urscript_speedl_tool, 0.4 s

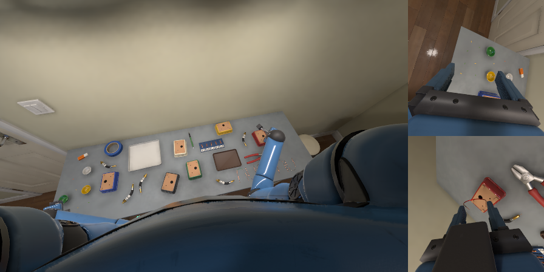R 414 786 456, 27 82 51, -45 58 -68, 50. L -656 736 10, -57 82 9, -27 -29 92, 94. Base. Head -11 60. Camera 911, 0 87 50, 100 0 0

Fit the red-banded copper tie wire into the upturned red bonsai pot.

speedl(in_tool([-0.045, -0.026, -0.014, -0.09, 0.36, -0.89]), a=5) # right
rq_move(119) # right
speedl(in_tool([0.000, 0.000, 0.000, 0.00, 0.00, 0.00]), a=5) # left
rq_move(0) # left
set_base([0.000, 0.000, 0.000])
set_head([0.00, 0.00])
